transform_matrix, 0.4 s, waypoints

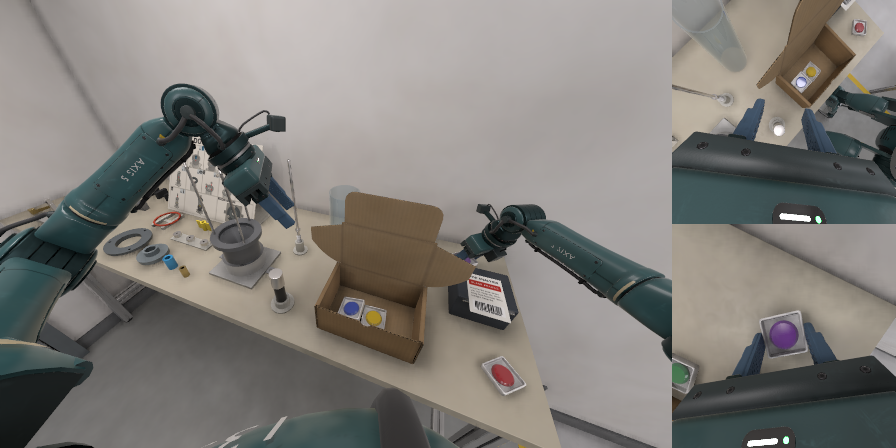R 652 -254 31, 31 18 -94, 49 -87 0, 54. L 444 189 270, 19 -46 -87, -93 -38 0, 53. Base. Head 13 37. Camera 114 19 512, 78 17 -60, 22 -98 0
right matrix: 0.814 0.494 0.305 0.652 0.461 -0.870 0.176 -0.254 0.352 -0.002 -0.936 0.031; gripper: 0.054
left matrix: 0.326 -0.926 0.188 0.444 -0.801 -0.377 -0.465 0.189 0.501 0.001 -0.865 0.270; gripper: 0.053
base: 0.000 0.000 0.000
head: 0.219 0.649

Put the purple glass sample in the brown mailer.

right matrix: 0.699 0.660 0.277 0.575 0.618 -0.751 0.231 -0.219 0.360 0.009 -0.933 0.161; gripper: 0.049
head: 0.217 0.649
